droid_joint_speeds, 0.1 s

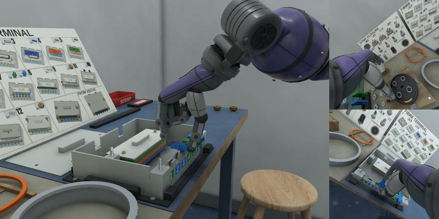R joints 21 24 -52 125 -10 -88 56, 334 -45 63, 0 0 -100, 100 0 0, 15, tips 15 27 124, 15 69 126, 7 45 63, -10 42 56. L joints 64 91 -57 125 62 -55 43, 411 353 255, 0 0 -100, -100 0 0, 96, tips 15 12 123, 21 -106 124, 4 -106 125, -13 -107 122. Torso joints 509. Base. Camera 156 400 245, 41 -88 -25, -91 -42 -1

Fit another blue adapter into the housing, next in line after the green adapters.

[-0.02, 0.00, -0.01, -0.02, -0.04, 0.02, 0.03, 1.00, 0.000, 0.000, 0.000, 0.000, 0.000, 0.000, 0.000, 0.000, 0.000, 0.000, 0.000, 0.000, 0.00, 0.00, 0.00, 0.00, 0.00, 0.00, 0.00, 0.00, 0.000, 0.000, 0.000, 0.000, 0.000, 0.000, 0.000, 0.000, 0.000, 0.000, 0.000, 0.000, 0.000, 0.000, 0.000, 0.00]
